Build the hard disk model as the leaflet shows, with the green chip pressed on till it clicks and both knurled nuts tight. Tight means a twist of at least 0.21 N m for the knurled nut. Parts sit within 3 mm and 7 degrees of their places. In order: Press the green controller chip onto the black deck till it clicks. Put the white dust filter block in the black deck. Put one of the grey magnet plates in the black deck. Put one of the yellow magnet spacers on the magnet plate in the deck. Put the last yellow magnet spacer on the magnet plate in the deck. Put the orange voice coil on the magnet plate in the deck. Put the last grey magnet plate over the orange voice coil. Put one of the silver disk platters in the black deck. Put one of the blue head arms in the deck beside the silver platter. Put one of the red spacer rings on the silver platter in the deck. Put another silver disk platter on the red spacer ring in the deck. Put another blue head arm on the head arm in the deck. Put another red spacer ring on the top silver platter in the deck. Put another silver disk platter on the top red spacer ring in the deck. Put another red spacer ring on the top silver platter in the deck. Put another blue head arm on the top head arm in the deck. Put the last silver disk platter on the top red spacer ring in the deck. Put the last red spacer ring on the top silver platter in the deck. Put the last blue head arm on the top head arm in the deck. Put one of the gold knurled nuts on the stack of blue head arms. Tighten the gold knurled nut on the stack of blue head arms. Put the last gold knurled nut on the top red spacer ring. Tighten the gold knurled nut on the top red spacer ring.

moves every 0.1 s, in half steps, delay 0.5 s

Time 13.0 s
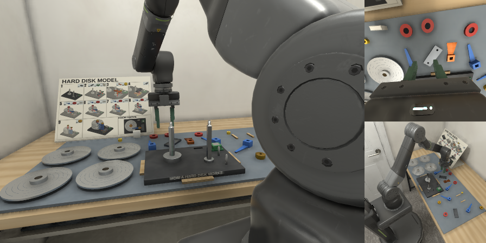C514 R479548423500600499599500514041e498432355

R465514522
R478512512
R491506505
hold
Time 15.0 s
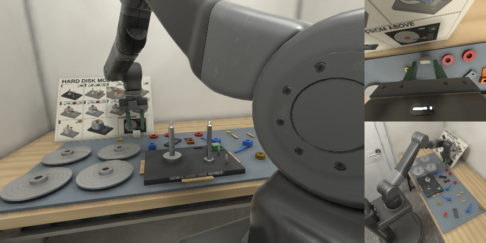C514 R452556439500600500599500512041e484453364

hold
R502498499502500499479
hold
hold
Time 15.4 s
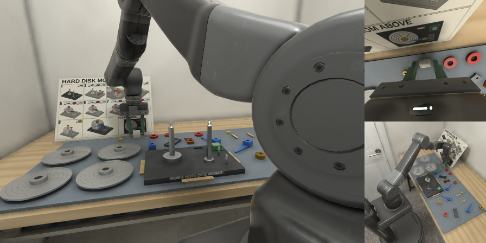C514 R452559439500600500599500512041e483454365

hold
hold
hold
R503496497
R514482490
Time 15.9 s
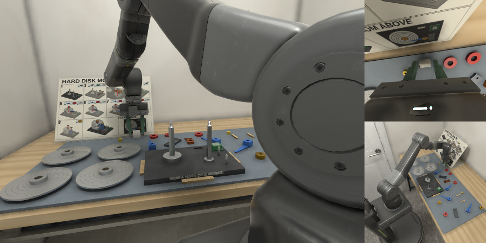C514 R452559439501600500599499512041e483454365

R528468480
R554464462501498502500
R578472445
R594478434498496501500
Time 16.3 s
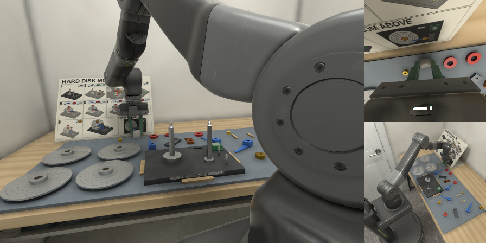C514 R452559439501600500599499512029e483454365

R599482429
R599486429499496498500
R599490429499496498500
R599494429
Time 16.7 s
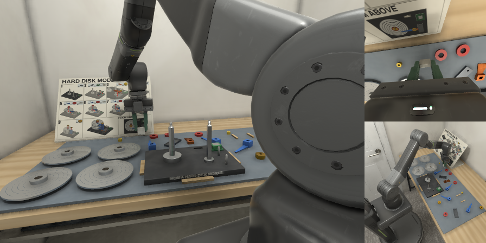C514 R462553432499600501599500513029e490442360

R599496431500498500500
R594500434500496500500
R587502438
R572506447
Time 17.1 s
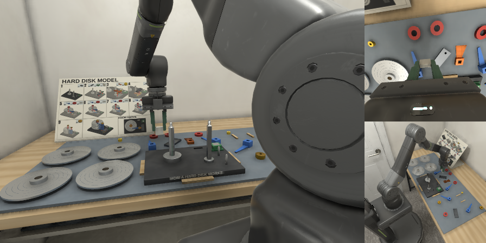C514 R484550417500600500599500516029e502428352

R559508457
R539512470
R526512480499498498500
R513508488
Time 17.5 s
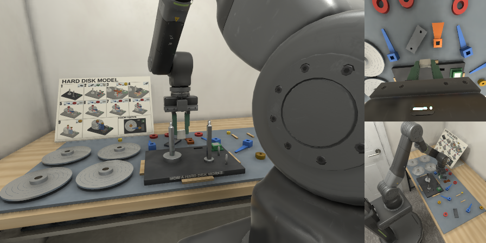C514 R504551403499600500598501518029e512419345

R503502497500500500500
hold
R499498498
hold
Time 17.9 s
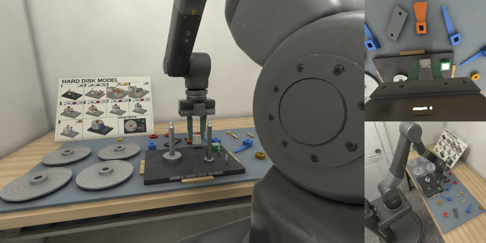C514 R514553397500600500598500518029e516418344

hold
hold
R499498498
hold
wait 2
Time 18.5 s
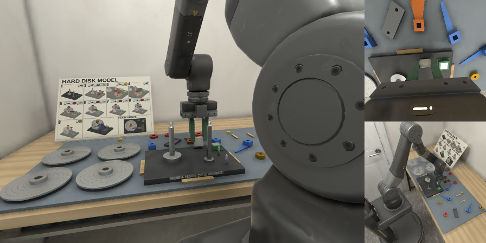C514 R514553396500600500598500518029e516418345

R499510498
R499522498500502500500
R501524498
R501518498
R501512498
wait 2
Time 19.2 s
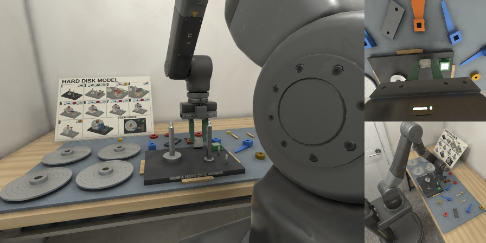C514 R514556396500600500598500518029e515419346

R501498498
hold
hold
hold
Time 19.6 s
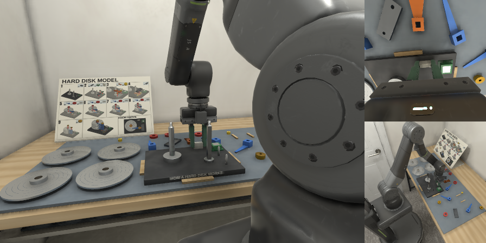C514 R514558396500600500598500518029e515420348

R499498498500500500514
R499498498500500500509
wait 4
R500492500
R498472501
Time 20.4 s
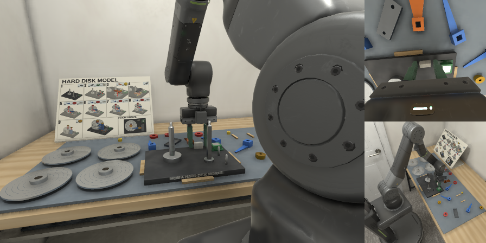C514 R514558396500600500598500518043e515420348

R489460511500490500500
R467468532500464500500
R451484549500442500500
R445498555500432500500
R446506552500428500500
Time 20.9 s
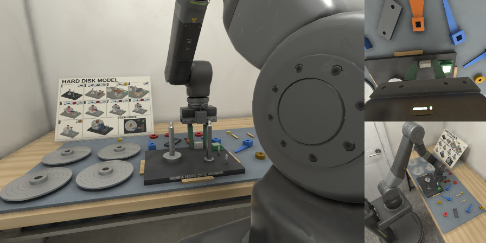C514 R514557396500600500598500518038e515419346

R451510549500432500500
R456514543501440502500
R463518537501452502500
R469522531502466499500
